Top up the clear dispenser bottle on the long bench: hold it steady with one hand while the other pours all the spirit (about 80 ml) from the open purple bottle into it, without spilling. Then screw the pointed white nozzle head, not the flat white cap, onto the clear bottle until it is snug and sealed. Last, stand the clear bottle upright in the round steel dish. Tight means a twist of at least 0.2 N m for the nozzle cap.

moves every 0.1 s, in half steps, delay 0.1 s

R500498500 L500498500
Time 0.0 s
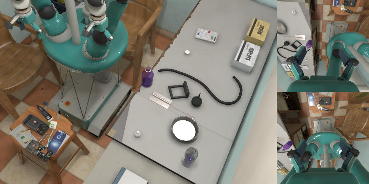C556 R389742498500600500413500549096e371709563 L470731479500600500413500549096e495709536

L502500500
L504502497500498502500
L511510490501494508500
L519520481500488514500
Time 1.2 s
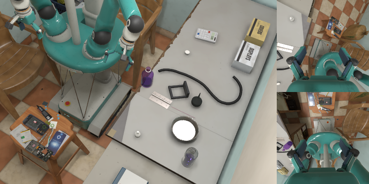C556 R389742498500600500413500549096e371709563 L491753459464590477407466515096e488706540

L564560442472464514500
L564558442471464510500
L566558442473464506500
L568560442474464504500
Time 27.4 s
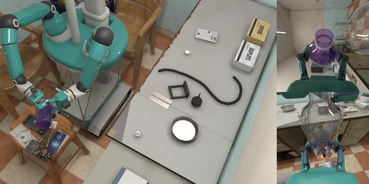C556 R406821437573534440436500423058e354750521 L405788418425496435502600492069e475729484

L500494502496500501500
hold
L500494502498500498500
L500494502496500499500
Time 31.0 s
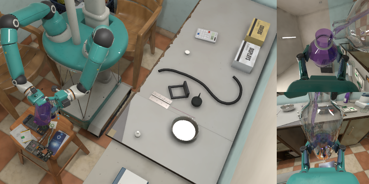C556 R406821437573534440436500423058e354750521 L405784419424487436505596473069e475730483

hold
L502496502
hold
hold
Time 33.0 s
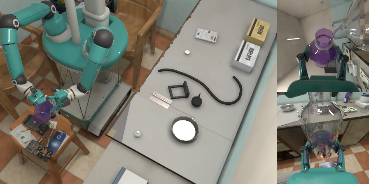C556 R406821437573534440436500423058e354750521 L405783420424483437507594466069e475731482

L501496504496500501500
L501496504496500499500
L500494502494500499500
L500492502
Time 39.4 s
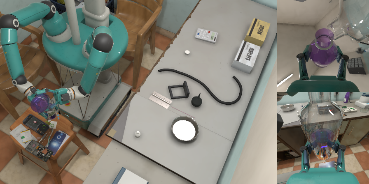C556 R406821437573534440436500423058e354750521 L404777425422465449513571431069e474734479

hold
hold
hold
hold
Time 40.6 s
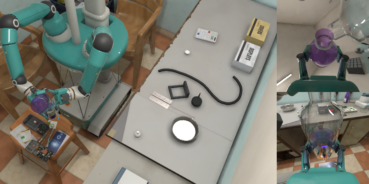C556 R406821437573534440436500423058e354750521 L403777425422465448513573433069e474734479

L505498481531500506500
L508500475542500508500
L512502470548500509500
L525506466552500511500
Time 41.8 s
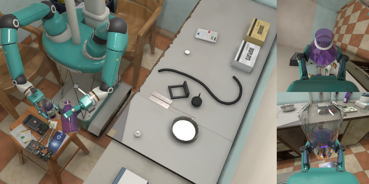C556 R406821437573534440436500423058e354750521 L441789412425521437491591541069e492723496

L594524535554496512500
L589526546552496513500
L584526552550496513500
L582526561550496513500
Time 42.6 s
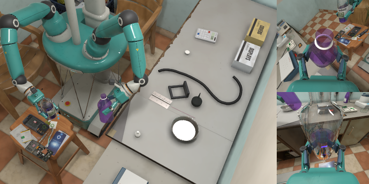C556 R406821437573534440436500423058e354750521 L478802437422548460474533591069e503722506

L562520582542498514500
L562522582536498513500
L562522580530498510500
L565524575519498507500
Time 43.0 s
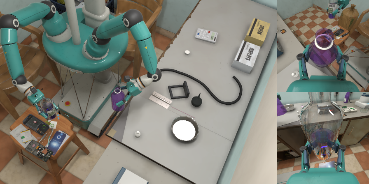C556 R406821437573534440436500423058e354750521 L492806452419551470469507595069e508723509

L569524571509498505500
L571524571503498504500
L567524573500498502500
L563524576500498500500
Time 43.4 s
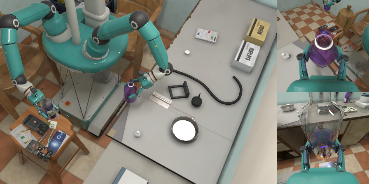C556 R406821437573534440436500423058e354750521 L510813470419551471466500594069e517728513

L560524580500498500500
L556524583498498500500
L551524586498498502500
L543524587498498502500
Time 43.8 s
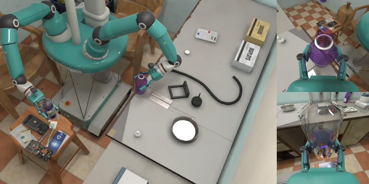C556 R406821437573534440436500423058e354750521 L521818486420551469464500593069e523732517

L539526585498498500500
L529530573500498500500
L520532554
L511532531498500500500
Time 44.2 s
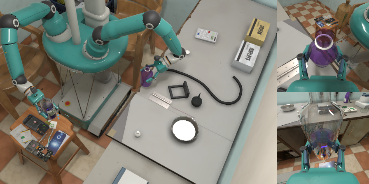C556 R406821437573534440436500423058e354750521 L530826505421551467462500592069e532739525

L504528514
L501518504
L498508502500500500527
hold
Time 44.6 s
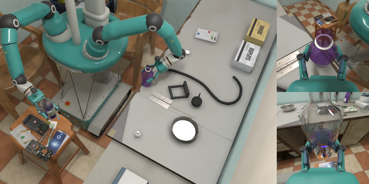C556 R406821437572534440436500423058e354750521 L531831506421551467462500592069e535742526

L500498500
hold
hold
hold
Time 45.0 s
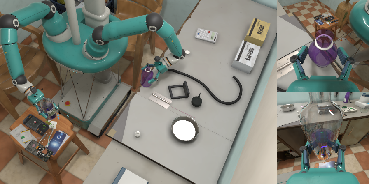C556 R406821437572534440436500423058e354750521 L531831506421551467462500592096e535742526

hold
hold
L500496502
L502492502
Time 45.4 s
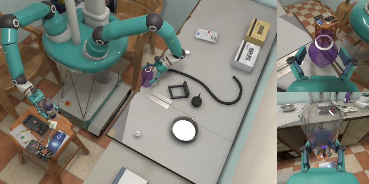C556 R406821437573534440436500423058e354750521 L531831506421551467462500592096e535742526

L511478505
L517460508
L521442507500496498500
L525426504501490494500
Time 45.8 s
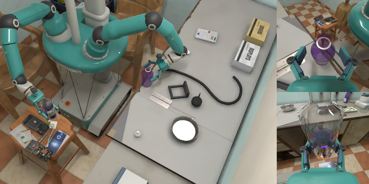C556 R406821437573534440436500423058e354750521 L534823508421552466461500592096e532738528

L519418493502480488500
L510420482501470482500
L501434467503456479500
L496452458505444481500
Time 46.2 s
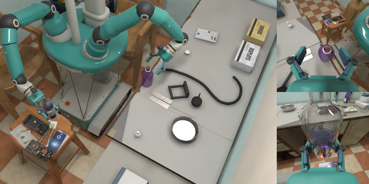C556 R406821437573534440436500423058e354750521 L537806503439562451440505580096e518723530

L495470452504438487500
L497482450503434492500
L496490446504434497500
L496492444502434502500
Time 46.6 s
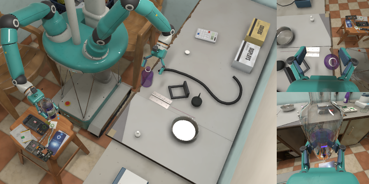C556 R406821437572534440436500423058e354750521 L535802493469567432413508548096e504714530

L495492440501434504500
L493490438499434508500
L491492439498434514500
L491496439497436521500
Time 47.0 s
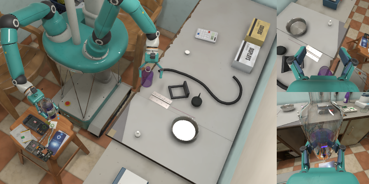C556 R406821437572534440436500423058e354750521 L534801478506567426400501492096e485706531

L491504439498440529500
L491512437501444532500
L489524435506454529500
L484536434514464524500
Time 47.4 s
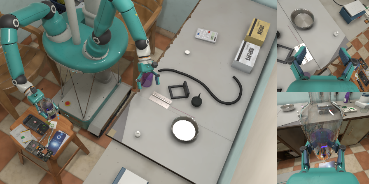C556 R406821437572534440436500423058e354750521 L531804464521572434415481452096e486706534

L483540428522478515500
L481540426531492504500
L485538427532492499500
L488534429531482502464
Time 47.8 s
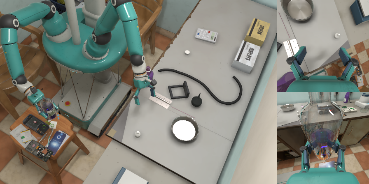C556 R406821437572534440436500423058e354750522 L527814448524585454423488438096e495712521

L489530437523468509500
L488528445516454516500
L489526453513446520500
L490524457511440523500
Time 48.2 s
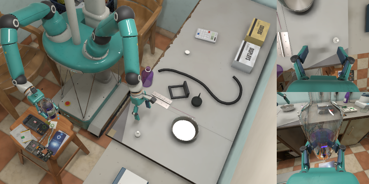C556 R406821437572534440436500423058e354750522 L524821435526594476448493415074e498721504

L488522457510438525500
L488522457508440525500
L488522459508442525500
L489520463508444527500
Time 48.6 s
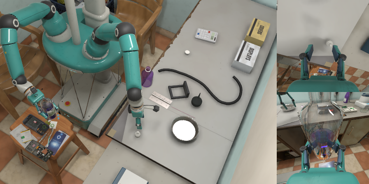C556 R406821437572534440436500423058e354750521 L521826426514599494495495400060e499732490

L491516469505454523500
L492512475503466518500
L496506484502480512500
L499500494501492506500
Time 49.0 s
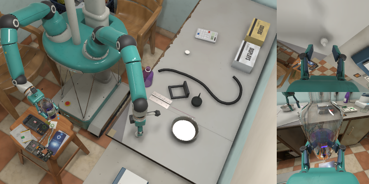C556 R406821437572534440436500423058e354750521 L519829420500600500522500403060e501741483

hold
hold
L500506500
L500516500
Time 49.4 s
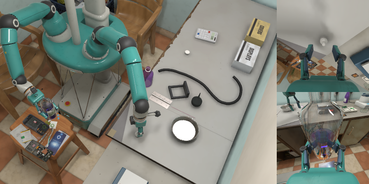C556 R406821437573534440436500423058e354750521 L519830420499600500523500403060e501742483

L502530498500500498500
L501542496
L501546496
L500542498
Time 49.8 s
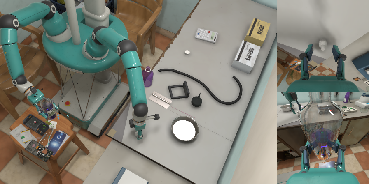C556 R406821437572534440436500423058e354750521 L519839419500600500523500403060e502747480

L500528500
L500516502
hold
L500500500
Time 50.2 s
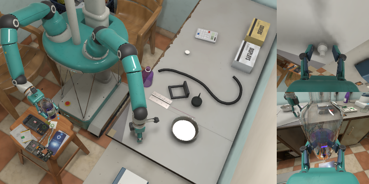C556 R406821437573534440436500423058e354750521 L519844419500600500523500403060e502749479

hold
L500498500500500500460
L500498502500500500460
L500496502500500500460
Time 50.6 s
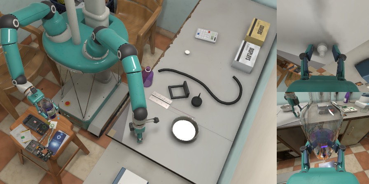C556 R406821437573534440436500423058e354750521 L519844418500600500523500403053e502749478

L500496502500500500463
hold
hold
hold
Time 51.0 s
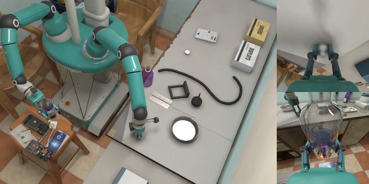C556 R406821437573534440436500423058e354750521 L519844419500600500523500403029e502749478

hold
hold
hold
L500490500
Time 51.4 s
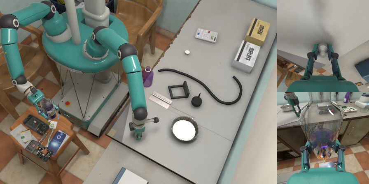C556 R406821437573534440436500423058e354750521 L519844419500600500523500403029e502749478

L498478500
L486462502500498500500
L471452506
L449448511500496502500
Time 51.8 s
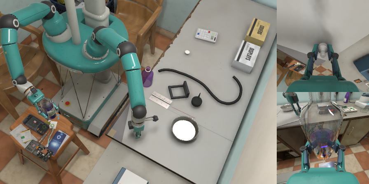C556 R406821437573534440436500423058e354750521 L517839419500600500524500403029e501747480

L431446514501494504500
L417448516501494504500
L410450517500494502500
L408450517500494502500
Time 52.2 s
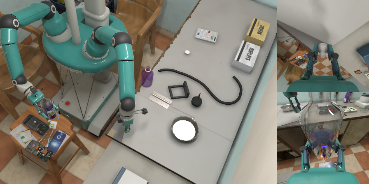C556 R406821437573534440436500423058e354750521 L498826422499600500529500404029e494733486

L408452519499496504500
L408452519497496505500
L408452517496496503500
L408452517496498503500
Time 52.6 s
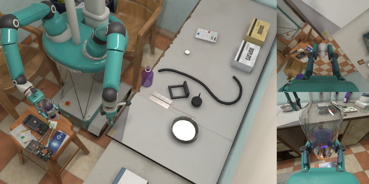C556 R406821437573534440436500423058e354750521 L477816427497600497532498405029e487725492

L408452517495498505500
L410450517493498505500
L410450517491498505500
L408452517491498505500
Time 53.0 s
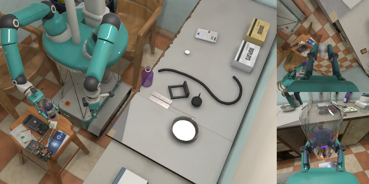C556 R406821437573534440436500423058e354750521 L456805431495600492533494406029e481718498

L408452517491498507500
L408452517491498507500
L408450517491498509500
L408452517489498510500
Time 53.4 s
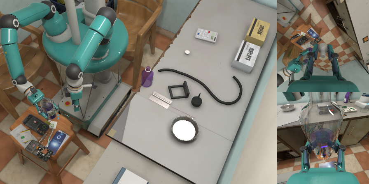C556 R406821437573534440436500423058e354750521 L435795435490598484536489407029e476715502

L409452515489496510500
L410452517492496511500
L410452517492496513500
L423458515492496511500
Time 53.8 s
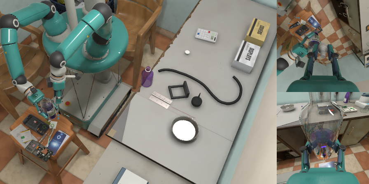C556 R406821437573534440436500423058e354750521 L415785438483596477540485409029e471713505

L439468513493498509500
L463478507497498507500
L480488505499498504500
L492494503
